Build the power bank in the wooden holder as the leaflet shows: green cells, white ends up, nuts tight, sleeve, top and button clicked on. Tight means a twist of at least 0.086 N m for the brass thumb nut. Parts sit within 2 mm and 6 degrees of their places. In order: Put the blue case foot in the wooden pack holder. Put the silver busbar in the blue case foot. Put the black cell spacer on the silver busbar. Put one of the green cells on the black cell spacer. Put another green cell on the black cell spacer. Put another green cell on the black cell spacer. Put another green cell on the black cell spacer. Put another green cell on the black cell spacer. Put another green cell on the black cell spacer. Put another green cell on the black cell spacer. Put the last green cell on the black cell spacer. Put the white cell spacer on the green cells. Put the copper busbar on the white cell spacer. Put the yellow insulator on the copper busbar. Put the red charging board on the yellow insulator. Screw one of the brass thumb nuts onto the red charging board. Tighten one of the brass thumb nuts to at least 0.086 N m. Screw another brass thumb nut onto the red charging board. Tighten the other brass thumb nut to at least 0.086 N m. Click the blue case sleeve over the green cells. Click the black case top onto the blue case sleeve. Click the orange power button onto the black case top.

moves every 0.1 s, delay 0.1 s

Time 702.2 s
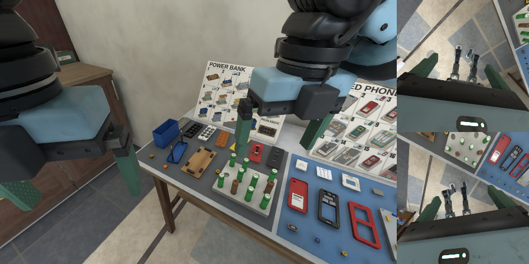C537 R529549295499600500599501514110e597530291 L462547273501600500599499513110e390519264 E492537

hold
B501501497
B504503488
B508507476
B512511465
B516514455
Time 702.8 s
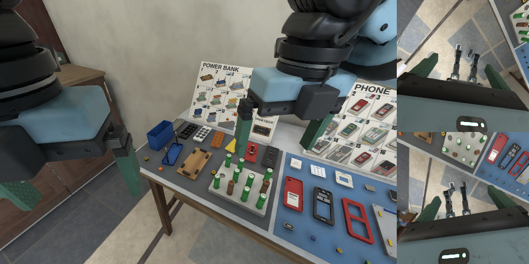C537 R529549295499600500599501514110e596530292 L462547273500600500599499513110e389519262 E492537

B519516445
B522517436
B524519430
B526521426
B527521424
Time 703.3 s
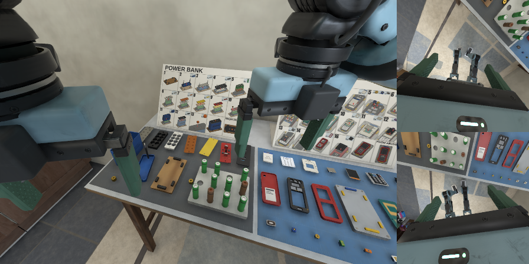C537 R529549295499600500599501514110e596530293 L462547273500600500599499513110e389518259 E492537

B527521422
B526521424
B525520427
B524519431
B522518437
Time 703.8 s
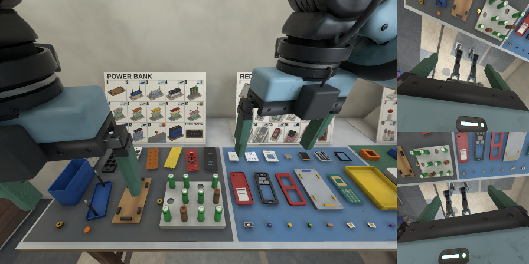C537 R529549295499600500599501514110e596530293 L462547273501600500599499513110e389519260 E492537

B519516445
B515513454
B512510464
B508507476
B504503488
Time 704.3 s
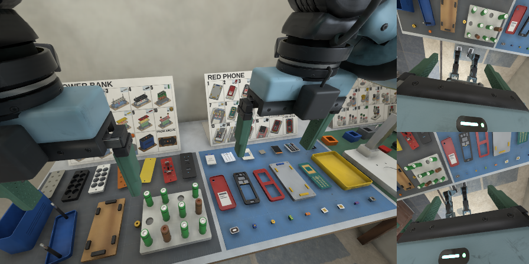C537 R529549295499600500599501514110e597530292 L462547273501600500599499513110e390519262 E492537

hold
hold
hold
hold
hold
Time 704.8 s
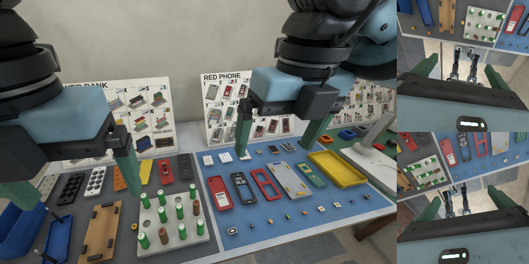C537 R529549295499600500599501514110e597530291 L462547273501600500599499513110e390519264 E492537

E510502
E536506
E569511
E598515
E611517
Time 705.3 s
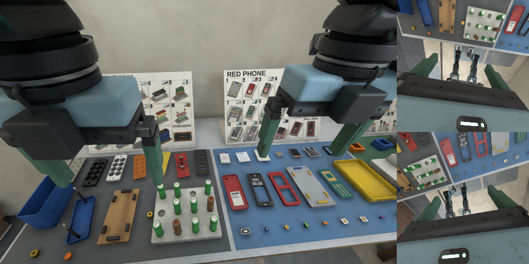C539 R541548289499600500600501496110e607529273 L471546278501600500600499496110e398518282 E502539

E604516
E579513
hold
hold
hold
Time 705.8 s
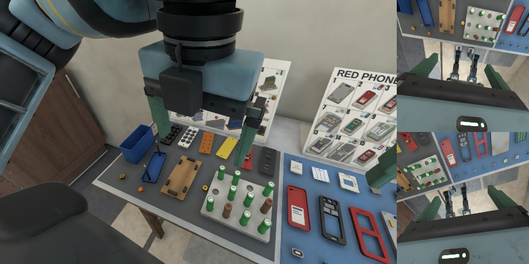C543 R565546264499600501588501453110e618527220 L497545285501600500588499453110e433516319 E527543

hold
hold
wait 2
R509505493e507496484 L494510506500499500460e487499499
R518510485e513493468 L488521514500497500460e475503500
R525513479e515495458 L482530520500496500460
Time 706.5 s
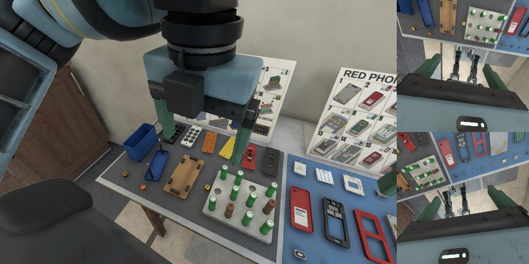C543 R568547261500600501588501452110e619526216 L496548287500600500588500453094e432516320 E528543

R529514477e515497452 L478537524500495500500
R531515476e512500451 L477540527500494500500
R531516475e510506453 L476541528500494500500
R531516475e508513457 L476541527500495501500
R530515476e505515461 L477541526500495501500
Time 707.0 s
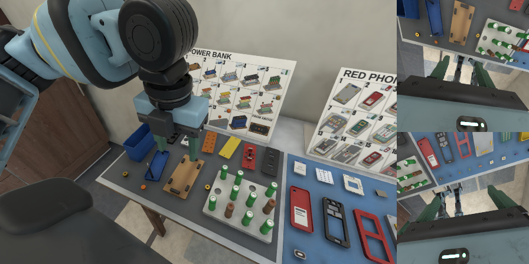C543 R584556248499600501588501452110e626526191 L485568301501600500593499462061e414529321 E528543

R525514480 L477542526500494500500
R519510485 L476540527501494500500
R510505492 L475540528501494500500
L476541527500495500500
L477541526500495500500
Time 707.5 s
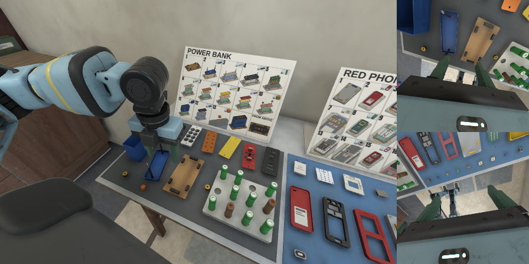C543 R594561240499600501588501452110e627532175 L472590316500600500596500473061e397542316 E528543

L478538525501494500500
L482531520501495500500
L487522514500497500500
L494511508
hold
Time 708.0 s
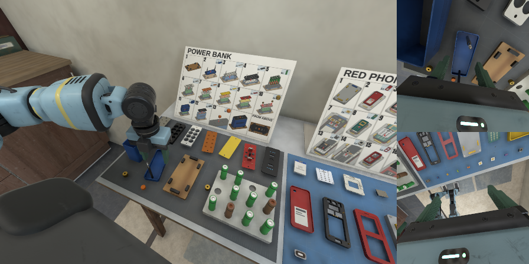C543 R593561240500600501588501452110e627532175 L463607326500600499598500480061e388549311 E528543

L500500500
hold
hold
hold
L501504499500499500500
L502508498500498500500
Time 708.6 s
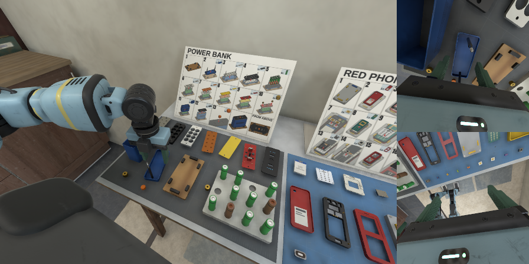C543 R593561240500600501588501452110e627532176 L463607327500600500598500480061e387549311 E528543

L501510498
L500510499
L500508500
L500506500
hold
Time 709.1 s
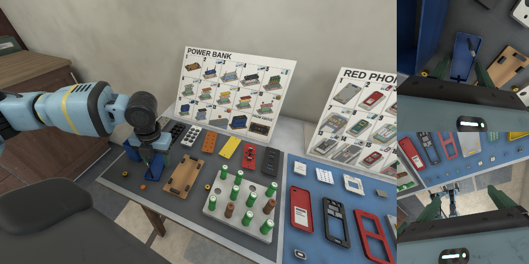C543 R593561240500600501588501452110e627532176 L463612326500600500598500482061e388551311 E528543

L500501500
L500500500500500500479
hold
hold
hold
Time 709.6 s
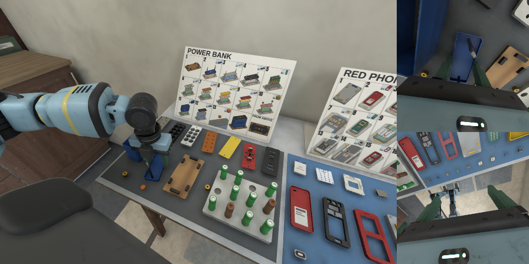C543 R593561240500600501588501452110e627532176 L463613326500600500598500482049e388551311 E528543

hold
L500497500
L501493500
L504491499500502500500
L509491497500505500500
L517492495500507500500
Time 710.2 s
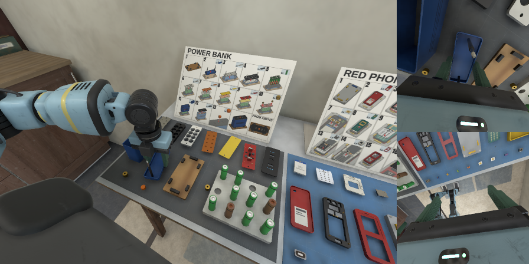C543 R593561240500600501588501452110e627532176 L464610326500600499598500480048e388550311 E528543

L525494492500509500500e522497513
L533495489500509500500
L537495487500509500500
L534497488500507500500
L529497490501506500500
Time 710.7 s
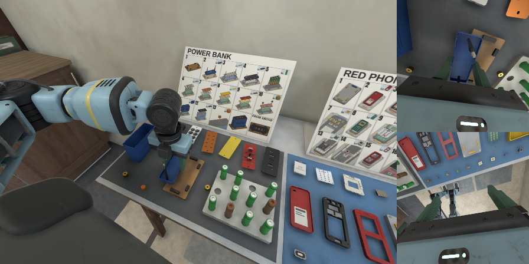C543 R593561240500600501588501452110e627532176 L480607320500600499593500464048e401550318 E528543

L520498493500504500500
L512499496500503500500
L506500498
hold
hold
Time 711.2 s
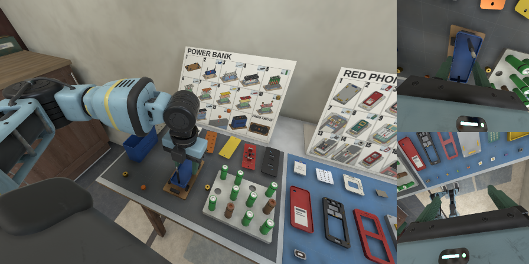C543 R593561240500600501588501452110e627532176 L488606317500600500591500459048e411551322 E528543

hold
L498500499
L497501497
L497502497
L497503498
L498505498500501500500
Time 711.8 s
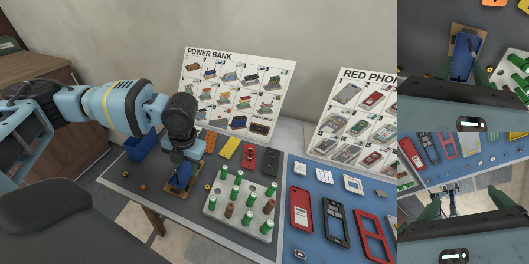C543 R593561240500600501588501452110e627532176 L487607316500600500591500459048e410551322 E528543

L499507499
hold
L500502501
hold
L499500500
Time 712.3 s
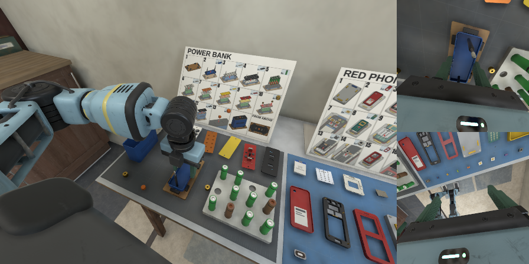C543 R593561240500600501588501452110e627532176 L487609316500600500591500458048e410552321 E528543

L499500499
L500500498
L501500499500500500500
L502501500
L501503500
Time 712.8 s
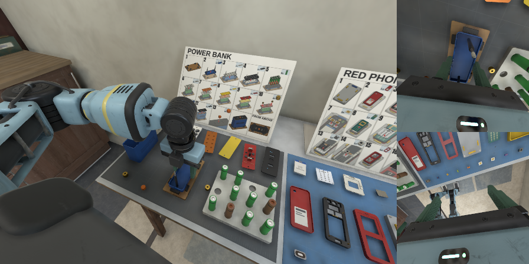C543 R593561240500600501588501452110e627532175 L487609316500600500591500458048e410552321 E528543

L499504500
L499503500
hold
hold
L500500500500500500515
L500500500500500500509
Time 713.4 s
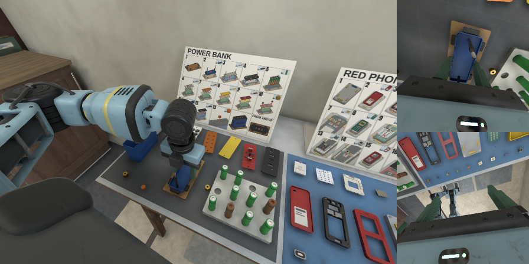C543 R593561240500600501588501452110e627532176 L487611316500600500591500459048e410553321 E528543

hold
hold
L500498500e499496500
L500489501e500490501
L500477502500500500495
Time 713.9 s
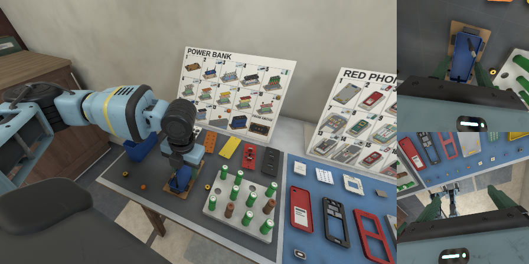C543 R594561240500600501588501452110e627533176 L487611316500600500591500458057e410553321 E528543

L497466507
L492460516
L486466528500499500500
R500500500 L482477537
L479489543500499500500
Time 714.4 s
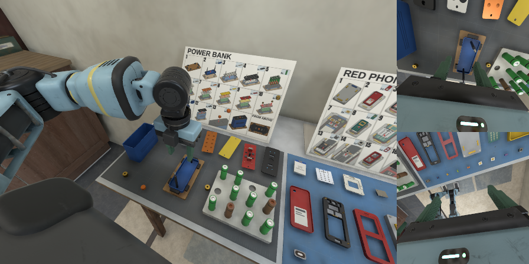C543 R593561240500600501588501452110e627532176 L483594323500600500591500459052e406545321 E528543

L478499545500498501500
L478504545e493499497
L478505545500499500500e493499497
L477505545501499500500e496500498
L477506545
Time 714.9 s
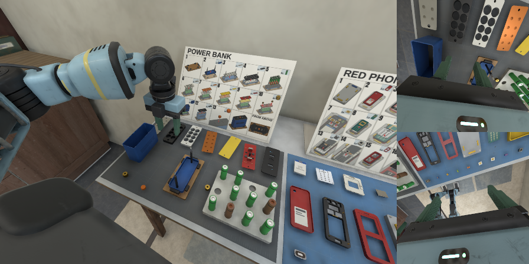C543 R594561240500600501588501452110e627532175 L472592347500600499592499461052e401544318 E528543

L478508545501499500500
L478511544
L480516541500499501500
L483521536500498501500
L489524524
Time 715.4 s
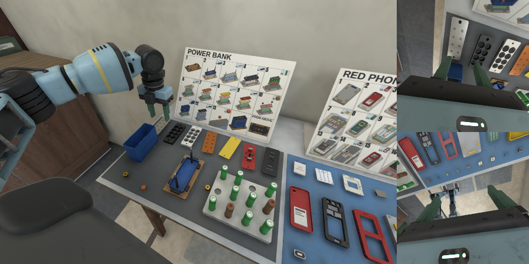C543 R594561240500600501588501452110e627533175 L460598371500600499593499463052e403547319 E528543

L494521511
L498513503
hold
L501500500501500500500
hold
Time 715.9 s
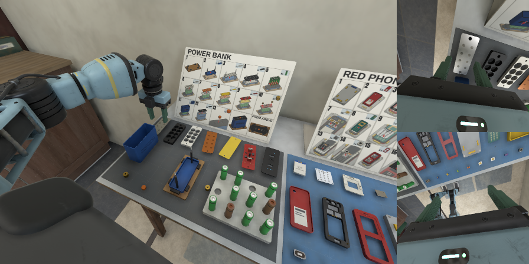C543 R594561240500600501588501452110e627533175 L457606378500600499593500464052e406550320 E528543

L500501500
L502509500500501500500
L503517499500502500500e502503501
L502516499500502500500
L501509500
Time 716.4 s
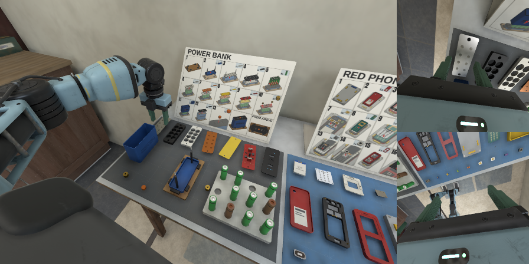C543 R594561240500600501588501452110e627533175 L458610378500600500593500463052e406551320 E528543

L500505500
L500505499
hold
L500501500
L500500500500500500481
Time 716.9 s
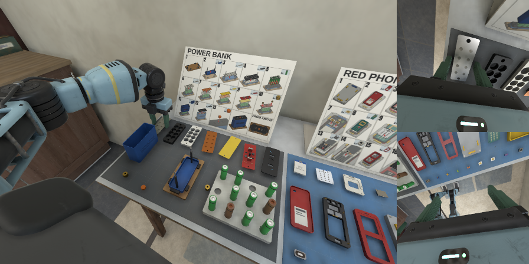C543 R594561240500600501588501452110e627532175 L458613377500600500592500462052e406552320 E528543

hold
L500500500
hold
L500499500
L500493500
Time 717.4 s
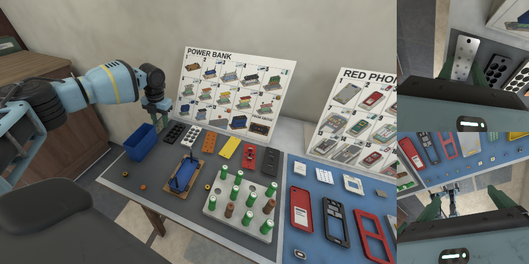C543 R594561240500600501588501452110e627532175 L458613377500600500592500462041e406552320 E528543

L500485500
L502474498
L504465494
L508459487
L512460480
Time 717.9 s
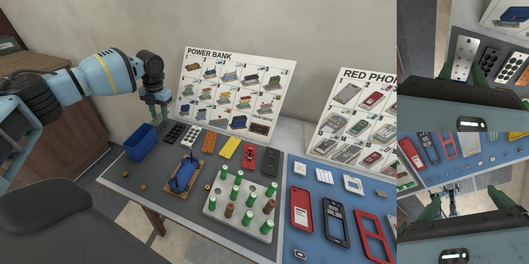C543 R594561240500600501588501452110e627532175 L459600375500600500592500462041e405548320 E528543

L518468471e497486499
L523478463e496489498
L526488457499501500500e496495498
L526496455e500499500
L527500454499501499500e503499501
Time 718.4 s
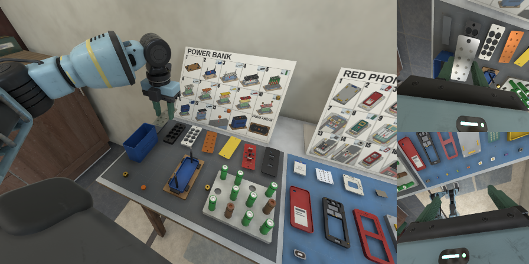C543 R594561240500600501588501452110e627532175 L470587356499600500592501461041e403542319 E528543

L528502454
L528503454
L527503454500501500500
L524501460
L521501466499501500500
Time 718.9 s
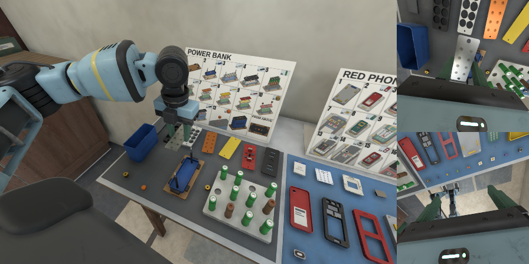C543 R594562240500600501588501452110e627533175 L484589332500600501591501460041e407543321 E528543

L514501476
L508501486
L504501493
hold
hold
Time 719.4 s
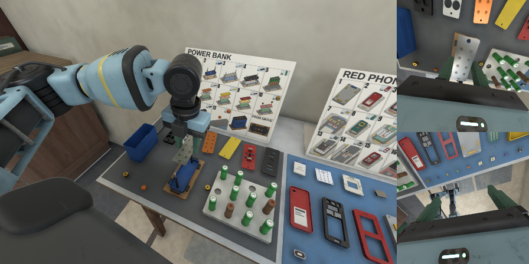C543 R594562240500600501588501452110e627533175 L490589322500600500591500459041e413544323 E528543

hold
L498500497e496495499
L497501493e494496499
L495502489
L495503487500501500500
L496502490
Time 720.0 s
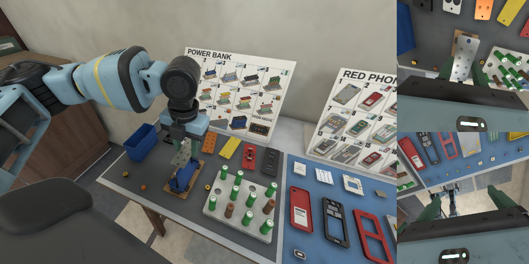C543 R594561240500600501588501452110e627533175 L488590319500600500591500459041e412543322 E528543

L496504493
L498505496
L499506498
L500510499
L500514500
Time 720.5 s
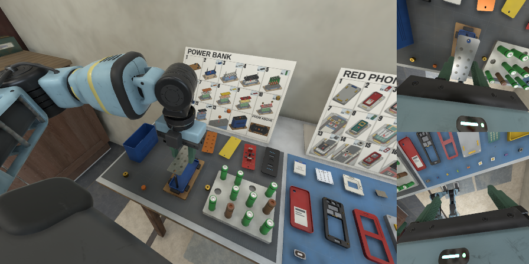C543 R594561240500600501588501452110e627533175 L487592316500600500591500458041e410544322 E528543

L500516500
L500515500
L500511500
L500506500
L500503500
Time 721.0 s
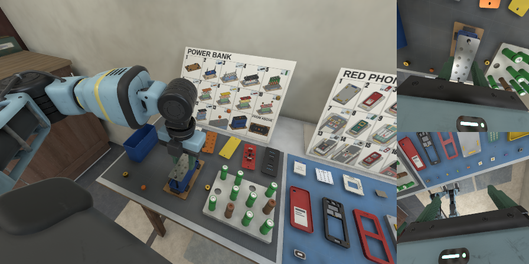C543 R594561240500600501588501452110e627533175 L487599316500600500591500458041e410547322 E528543

hold
hold
hold
L500507500
L500515500
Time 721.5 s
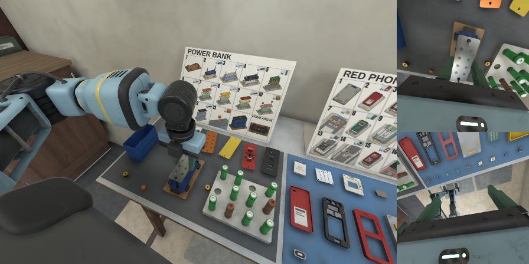C543 R594561240500600501588501452110e627533175 L487600316500600500591500459041e410548322 E528543

L500519500
L499518500
L499513500
L500507500500500500514
L500503500500500500510
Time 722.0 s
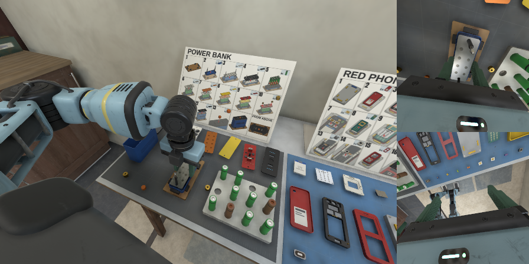C543 R594561240500600501588501452110e627533175 L487609316500600500591500459041e410552321 E528543

hold
hold
L500497500
L500487500
L500474501e499485501
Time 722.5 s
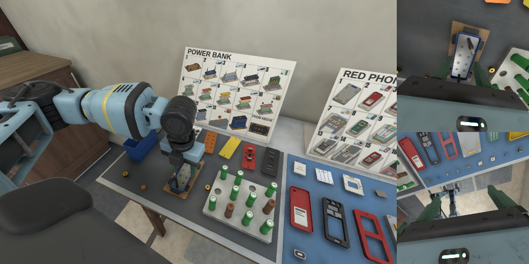C543 R594561240500600501588501452110e627533175 L487608316500600500591500459051e410552321 E528543

L499462507e499479501
L497456516500500500505
L492465530
L488481543500500500497
L487500550
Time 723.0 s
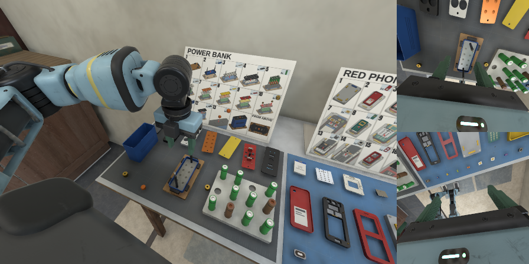C543 R594561240500600501588501452110e627532176 L484589325500600500591500458056e408543321 E528543

L487511551
L486517550
L486520550e503504501
L487522548
L488524544501500501500
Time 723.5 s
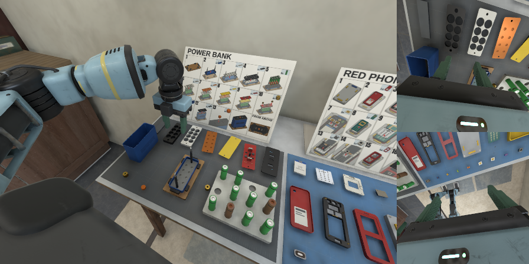C543 R594561240500600501588501452110e627533176 L477596353501600499591499459053e407545321 E528543

L491524532
L495520520
L498512509
hold
L500501500
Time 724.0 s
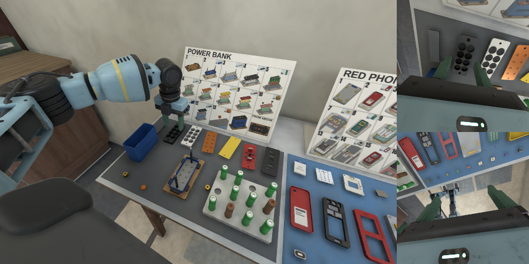C543 R594561240500600501588501452110e627533175 L474605366500600500591500459053e411549322 E528543

L500501500
L500502500
L500508498
L500514497
L500514498500501500500
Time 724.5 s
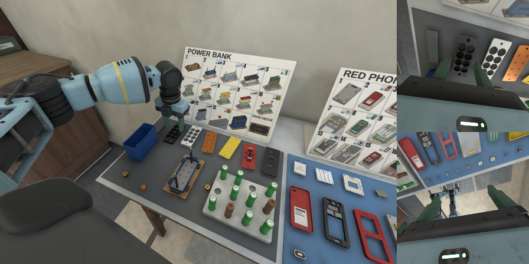C543 R594561240500600501588501452110e627533175 L474608365500600500591500459053e411550322 E528543

L500510500
L500507500
L500505500
hold
hold
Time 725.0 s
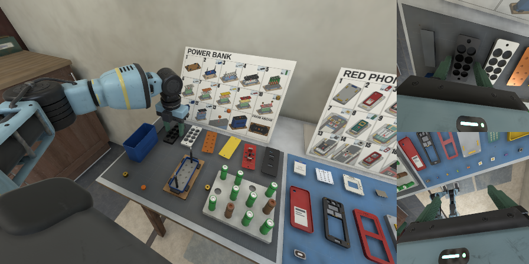C543 R594561240500600501588501452110e627533175 L474612365500600500591500458053e411552322 E528543

L500500500500500500481
hold
hold
hold
L501499499
L502496497
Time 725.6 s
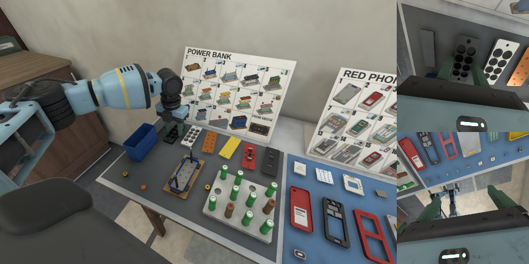C543 R594561240500600501588501452110e627533175 L474612365500600500591500458043e411552322 E528543

L503491493
L505484484
L509479476e494488499
L513475468
L515473462499499500500
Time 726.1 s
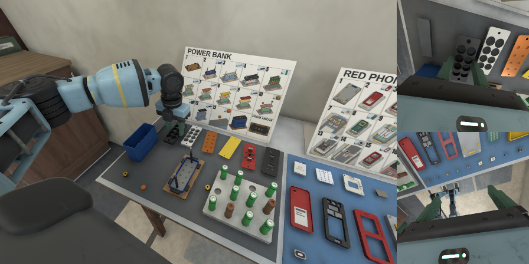C543 R594561240500600501588501452110e627532175 L477606358500600500591500458043e409549321 E528543

L515473460
L515473460
L515474459
L515476460
L514482464500500499500
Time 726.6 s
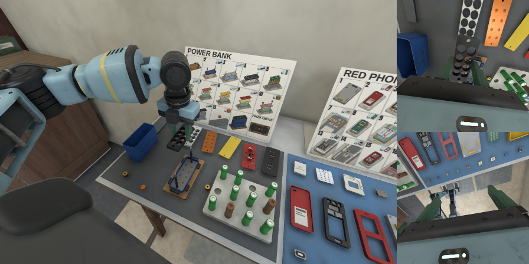C543 R594561240500600501588501452110e627532175 L484591336500600500591500458043e409544321 E528543

L512489470
L509495479e507495502
L505500488e505496501
L502502494
hold
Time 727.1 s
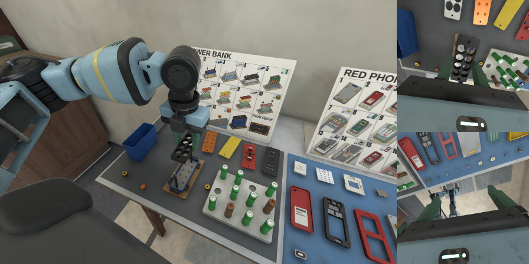C543 R593560240500600501588501452110e627532176 L489586322500600500591500458043e413541322 E528543

hold
hold
L499500497
L497501493
L495502490
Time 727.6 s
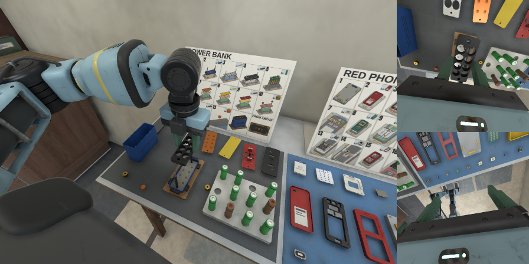C543 R594561240500600501588501452110e627532175 L489586321500600500591500458043e413541322 E528543

L494503488
L495503489
L496503492
L498504496
L500506499
